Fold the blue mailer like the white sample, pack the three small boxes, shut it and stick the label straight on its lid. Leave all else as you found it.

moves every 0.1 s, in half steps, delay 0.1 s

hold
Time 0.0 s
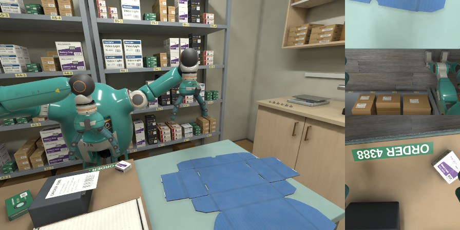C517 R427572377500600500595500532126t500425646i512574647m488574647e355524365 L515553421500600500405500467126t500575645i512426647m488426647e516508495

Lt500502499i500498499m500498499
Lt500510494i500490495m500490495
Lt500519488i500480489m500480489
Lt500523483i500475484m500475484
Lt500518485i500480486m500480486
hold
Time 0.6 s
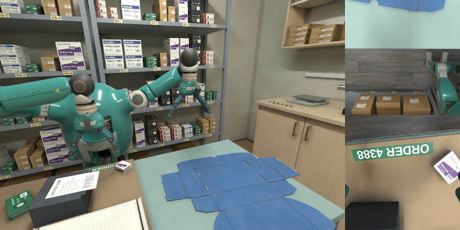C517 R427572377500600500595500532126t500425646i512574647m488574647e355524365 L515553421500600500405500467126t500595633i512405635m488405635e516508495

hold
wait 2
Rt500498499i500503499m500503499
Rt500490494i500510495m500510495
Rt500481487i500520488m500520488
Rt500477483i500524484m500524484
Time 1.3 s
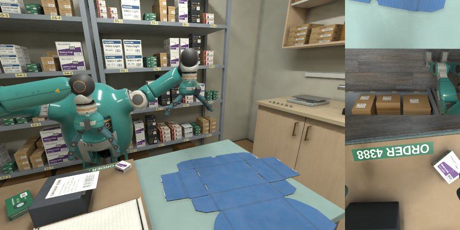C517 R427572377500600500595500532126t500423644i512577646m488577646e355524365 L515553421500600500405500467126t500602626i512398629m488398629e516508495

Rt500481485i500520486m500520486
hold
hold
hold
R500496500t500501500i500499500m500499500 L500496500t500499501i500501500m500501500
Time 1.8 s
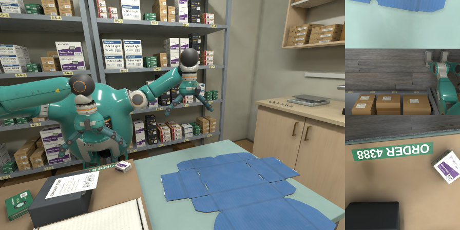C517 R427572377500600500595500532126t500399626i512601630m488601630e355524365 L515553421500600500405500467126t500602626i512398629m488398629e516508495

R500480500t500509508i500490506m500490506 L500480500t500491508i500511506m500511506
R500466500t500512510i500487508m500487508 L500466500t500488510i500513508m500513508
R498474501t500512510i500487508m500487508 L498476501t500488510i500513508m500513508
Rt500513510i500488508m500488508 L498492501t500488509i500512508m500512508
Rt500512508i500488508m500488508 Lt500489508i500512508m500512508
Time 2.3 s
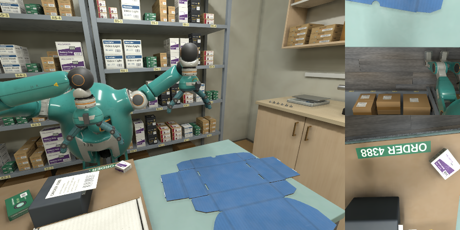C517 R427567377500600500595500532126t500408635i512590636m488590636e355522366 L515548421501600499405500467126t500591635i512410636m488410636e514505495

Rt500513508i500489507m500489507 Lt500489507i500511507m500511507
Rt500513506i500489506m500489506 Lt500489506i500511506m500511506
Ri500489504m500489504 Lt500490504i500511504m500511504
R500498500t500507501i500489502m500489502 L500498500t500492502i500510502m500510502
R500484500t500505500i500487501m500487501e504504502 L501484502t500494501i500512501m500512501e500490503
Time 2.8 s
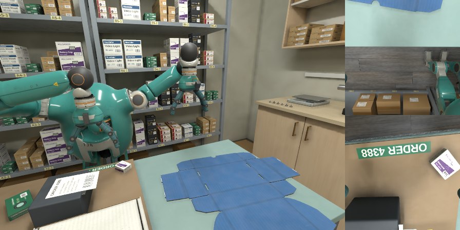C517 R427567377500600500595500532126t500425645i512576645m488576645e355522366 L515548421500600500405500467126t500577644i512424645m488424645e514505495

R500462500497500500500t500504500i500488500m500488500e507500507 L500464503497500500500t500496500i500512500m500512500e496466508
R501446502496500498500t500507500i500489500m500489500e508486514 L498448504t500495500i500512500m500512500e485438513
R500440503t500510500i500496500m500496500e506476518 L498440504497500500500t500490500i500511500m500511500e475420513
R500448503t500510500i500496500m500496500e505476521 L500446503t500490500i500512500m500512500e471418511
R500456500500500500500t500508500i500497500m500497500e503474525 L498456501t500491500i500512500m500512500e467418509
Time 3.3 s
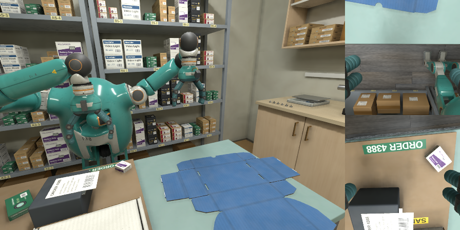C517 R427556378500600498595500532104t500436646i512557647m488557647e357519368 L515537422501600498405500467104t500565646i512444647m488444647e511493497

R502468499t500502501i500494500m500494500e503480528 L500466497t500492500i500512500m500512500e464420501
R500484497501500502500t500497500i500499500m500499500e502490530 L501482494503500500500t500492500i500512500m500512500e464424491
R502504496504500502500t500502500e503508525 L501502492504500502500t500491500i500512500m500512500e474448484
R502512496t500512500i500492500m500492500e503514510 L503512493t500491500i500512500m500512500
R500512497t500503500i500501500m500501500 Lt500490500i500511500m500511500
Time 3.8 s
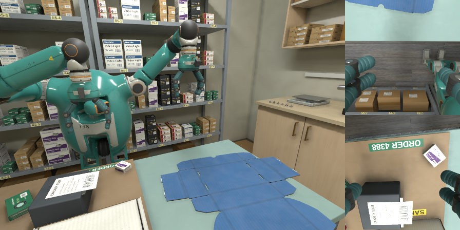C517 R427548377500600499595500532095t500441646i512554647m488554647e358515376 L515529421501600499405500468073t500552646i512461647m488461647e502473496

Rt500505500i500496500m500496500 Lt500490500i500505500m500505500
Rt500496499i500504500m500504500 Lt500490500i500504500m500504500
Lt500489500
L498498501t500496500i500501500m500501500
Lt500492498i500508498m500508498
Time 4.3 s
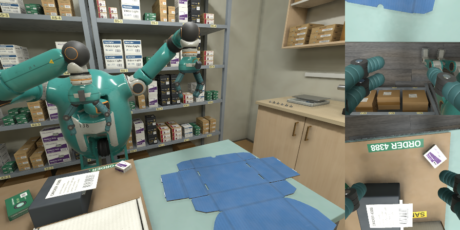C517 R427549377499600500595501532088t500447646i512552647m488552647e358516376 L515531421500600499405500467051t500539646i512471647m488471647e502473495

Lt500496500i500501500m500501500 B500503500
Lt500493498i500505499m500505499 B500506500
Lt500486497i500508498m500508498 B499509501
Lt500499500i500498500m500498500 B499512501
Li500495501m500495501 B499515501
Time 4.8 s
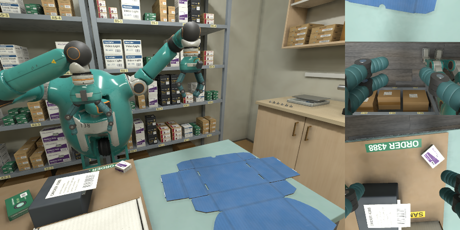C517 R429549378499600500595501532092t500445645i512554647m488554647e360516377 L517530422500600499406500467032t500527644i512477646m488477646e504473496

B499518501
B499520501
B499523501
B499525501
B498527502
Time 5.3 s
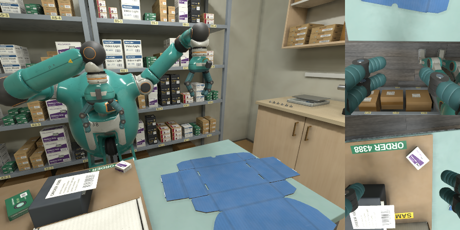C517 R438549381499600500595501532092t500445645i512554647m488554647e370516380 L526530426500600499406500467039t500529645i512472646m488472646e513473501

B498529502
B498532502
B498533501
B498535502
B498536502
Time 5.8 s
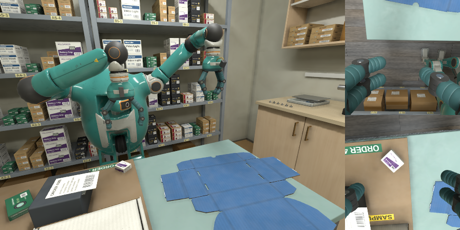C517 R455549389499600500595501533092t500445645i512554647m488554647e386516386 L543530434500600499406500466039t500529645i512472646m488472646e529473508

B498537502
B498538502
B498538502
B497539502
B497539502
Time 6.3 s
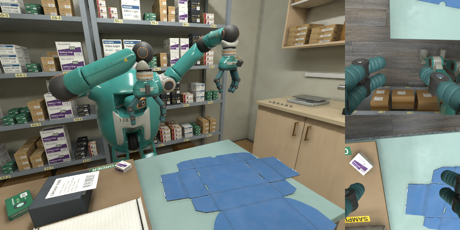C517 R475549397499600500594501533092t500445645i512554647m488554647e406516394 L562530443500600499406500466039t500529645i512472646m488472646e547473517

B498539502
B498539502
B498538502
B498537502
B498536502
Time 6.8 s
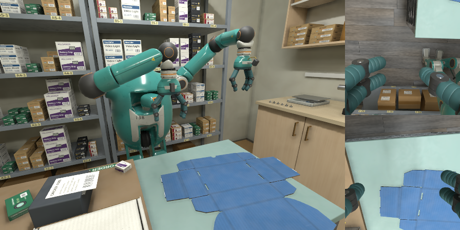C517 R494549405499600500594501534092t500445645i512554647m488554647e426516403 L580530451500600499406500465039t500529645i512472646m488472646e567473526

B497535502
B498534502
B498532502
B498530502
B498528502
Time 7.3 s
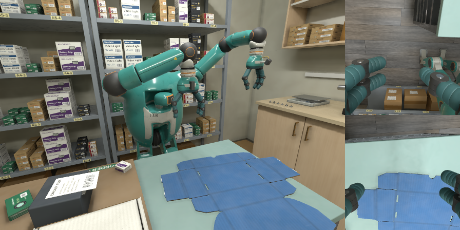C517 R514549414499600500594501535092t500445645i512554647m488554647e444516410 L600530461500600499407500464039t500529645i512472646m488472646e584473535

B499526501
B499523501
B499521501
B499518501
B499515501
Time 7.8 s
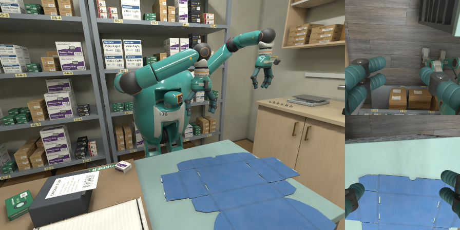C517 R527549420499600500594501535092t500445645i512554647m488554647e457516416 L613530467500600499407500464039t500529645i512472646m488472646e597473541

B499513501
B499510501
B500507500
hold
hold
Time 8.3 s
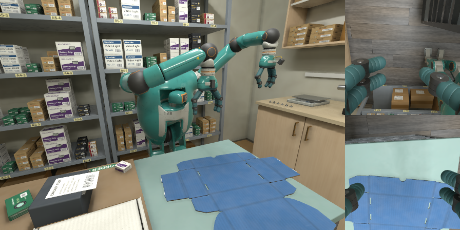C517 R533549423499600500593501536092t500445645i512554647m488554647e464516418 L619530470500600499407500463039t500529645i512472646m488472646e603473544

hold
hold
hold
hold
hold
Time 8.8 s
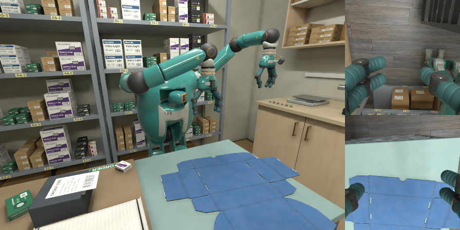C517 R533549423499600500593501536092t500445645i512554647m488554647e464516418 L619530470500600499407500463039t500529645i512472646m488472646e603473544

hold
hold
R502502496499500498500
R506504488497502495500
R508506480494506492500
R511506470490508490500
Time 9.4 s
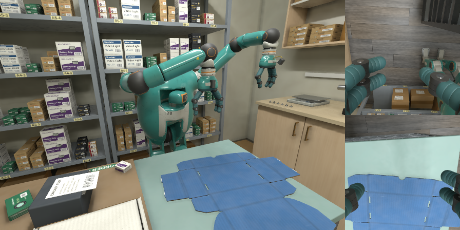C517 R534550421501600499594500535092t500445645i512554647m488554647e463517418 L619530470500600499407500463039t500529645i512472646m488472646e603473544

R515506460488508487500
R518508450483508483500
R518508440480510480500
R519504430476510477500
R516500420473510475500
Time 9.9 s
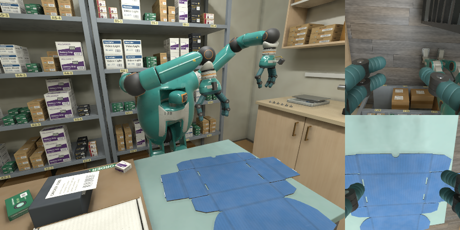C517 R538552411512598487595492529092t500445645i512554647m488554647e459518416 L619530470500600499407500463039t500529645i512472646m488472646e603473544

R516496412469510473500
R514492406466508473500
R509484403462506471500
R504474399457504471500
R499468400454502474500
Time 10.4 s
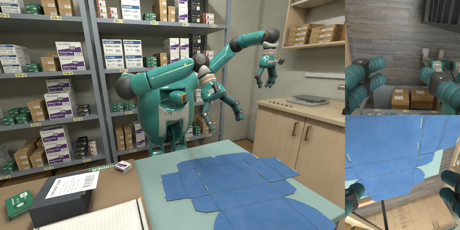C517 R543550384535583455593475526092t500445645i512554647m488554647e451522414 L619530470500600499407500463039t500529645i512472646m488472646e603473544

R496460405448498476500
R490452414445494478500
R486446422443490482500
R482444437441484486500
R482446454439480490500e446518500
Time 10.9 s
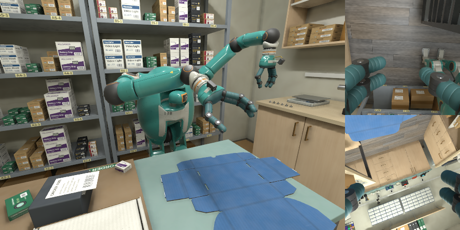C517 R541537358551544426586472543092t500445645i512554647m488554647e439526412 L619530470500600499407500463039t500529645i512472646m488472646e603473544

R482450471438478495500e447514501
R484458492436474504500e448516503
R487472509437470511500e447518506
R491484526438466517500e451514508
R500494542439464522500e457510509
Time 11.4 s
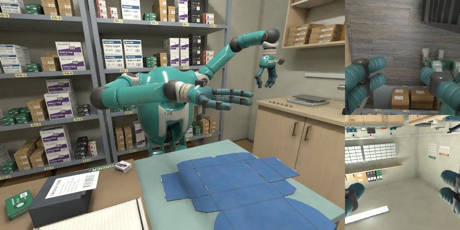C517 R537524352570500429571506570092t500445645i512554647m488554647e425531413 L619530470500600499407500463039t500529645i512472646m488472646e603473544

R512506555438460527500e469508505
R525512563438458534500
R533518567435458539500
R538524566434458542500
R535544559438460547500e518492497
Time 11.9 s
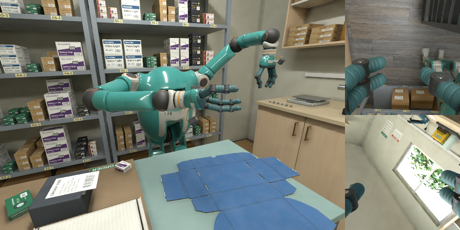C517 R542526368593492465532564569092t500445645i512554647m488554647e418532414 L619530470500600499407500463039t500529645i512472646m488472646e603473544

R525556549437464550500e519490496
R511570532440468553500e519490496
R499578516444472555500e519490496
R487578499448476557500e519488496
R475576486452482557500e518488497
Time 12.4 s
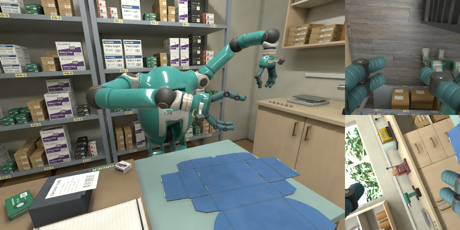C517 R547543380596527493475594523092t500445645i512554647m488554647e422529413 L619530470500600499407500463039t500529645i512472646m488472646e603473544

R464570474456486556500e518488497
R457562464461488555500e516486498
R450556457464492553500e516488498
R446544452467496551500e514490500
R446532452471500545500e514490500
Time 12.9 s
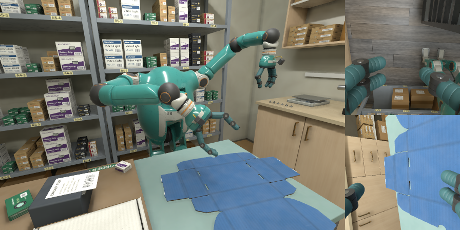C517 R536563372572568485430569482092t500445645i512554647m488554647e427527412 L619530470500600499407500463039t500529645i512472646m488472646e603473544

R446526455476502542500e512492499
R448516458478502538500e512492499
R453510462482502533500e510494500
R459504468484504529500e507494500
R464502474487504524500e507494500
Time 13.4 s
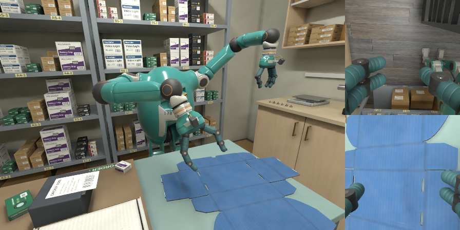C517 R521569359542585467410533470092t500445645i512554647m488554647e430525412 L619530470500600499407500463039t500529645i512472646m488472646e603473544

R470502479491504519500e504496499
R478498484492502513500e503496500
R487502492496502508500e503500500
R495498496498502504500
hold
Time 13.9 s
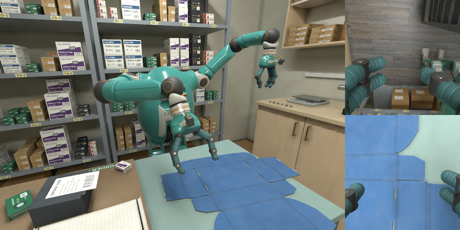C517 R513569354528587459406516471092t500445645i512554647m488554647e431524412 L619530470500600499407500463039t500529645i512472646m488472646e603473544

hold
hold
hold
hold
L508500501497498500500
L518500502493494500500
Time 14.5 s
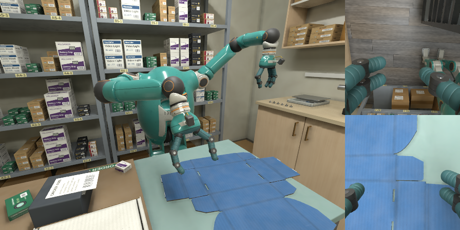C517 R513569354527587459405515471092t500445645i512554647m488554647e431523412 L619530470500600499407500463039t500529645i512472646m488472646e603473544

L530502503490492500500
L542504504486488500500
L553508506483484500500
L561514506481482501500e526540533
L564522503478482504500e528546532
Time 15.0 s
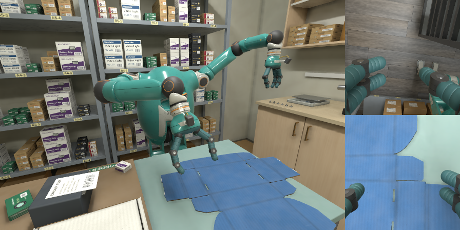C517 R513569354527587459405515471092t500445645i512554647m488554647e431523412 L628531471501599488411495455039t500529645i512472646m488472646e607479550

L569530500475480503500e531556532
L570540494474480504500
L564552483475480506500
L558566471476482507500e534580503
L547574459479484508500e537594493
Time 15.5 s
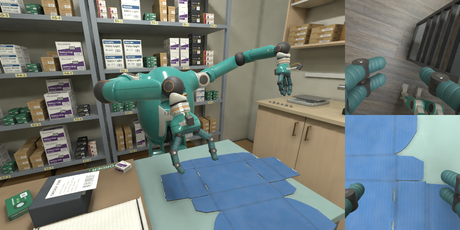C517 R513569354527587459405515471092t500445645i512554647m488554647e431524412 L648542469501593464422478441039t500529645i512472647m488472646e616496557

L532584442479486508500e535600477
Re500504500 L515586418480492507500e527594459
L498588401484496504500e521588443
L477582386486502500500e513582429
L456574374488508497500e505576418
